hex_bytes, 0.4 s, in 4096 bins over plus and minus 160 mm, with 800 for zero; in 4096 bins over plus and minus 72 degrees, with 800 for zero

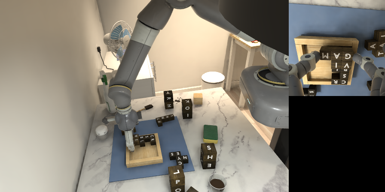R -140 648 644, 0 100 2, -8 -2 100, 72, tips 0 -49 176, 30 105 171, 0 46 178, -30 109 169. Camera 721, -7 54 84, 99 12 0

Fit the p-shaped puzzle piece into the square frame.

7FF8048977FA801807A09800800800800800800800800800800800800
